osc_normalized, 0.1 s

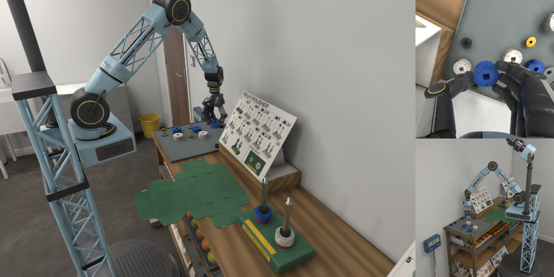R 721 103 133, 0 0 -100, -22 98 0, 52, tips 0 -35 175, 30 30 177, 0 40 178, -30 29 177. Base. Camera -86 -1053 740, 48 75 -45, 83 -56 -5

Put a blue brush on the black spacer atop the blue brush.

[-0.074, -0.116, 0.058, 0.004, 0.001, -0.021, 0.51, 0.000, 0.000, 0.000, 0.000, 0.000, 0.000, 0.000, 0.000, 0.000, 0.000, 0.000, 0.000, 0.000, 0.000, 0.000]
